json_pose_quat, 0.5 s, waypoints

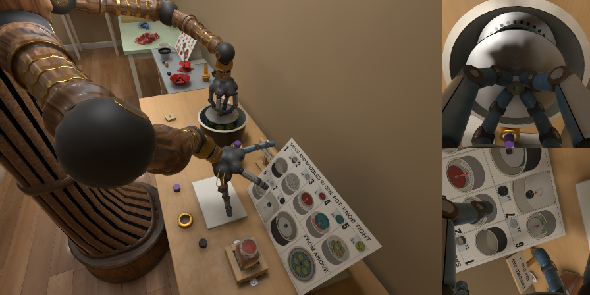R 616 -466 167, 71 -29 -64, -10 86 -50, 99, tips 0 -59 179, 146 0 157, 0 59 179, -146 0 157. L 659 -24 170, 0 0 -100, 66 75 0, 21, tips 0 20 177, 21 0 175, 0 -21 177, -21 0 175. Base. Camera 309 -892 804, 27 67 -69, 94 -35 3
{"right": {"position": [0.616, -0.466, 0.167], "rotation": [0.359, -0.145, 0.895, -0.220], "gripper": 0.099, "thumb": [0.000, -0.059, 0.179], "index": [0.146, 0.000, 0.157], "middle": [0.000, 0.059, 0.179], "ring": [-0.146, 0.000, 0.157]}, "left": {"position": [0.659, -0.024, 0.170], "rotation": [0.001, -0.350, -0.937, 0.000], "gripper": 0.021, "thumb": [0.000, 0.020, 0.177], "index": [0.021, 0.000, 0.175], "middle": [0.000, -0.021, 0.177], "ring": [-0.021, 0.000, 0.175]}, "base": [0.000, 0.000, 0.000]}

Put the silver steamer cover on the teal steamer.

{"right": {"thumb": [0.000, -0.060, 0.179], "middle": [0.000, 0.060, 0.179], "ring": [-0.146, 0.000, 0.158]}, "left": {"position": [0.660, -0.025, 0.157], "gripper": 0.006, "thumb": [0.000, 0.001, 0.165], "index": [-0.002, 0.000, 0.161], "middle": [0.002, 0.006, 0.160], "ring": [0.002, 0.001, 0.161]}}
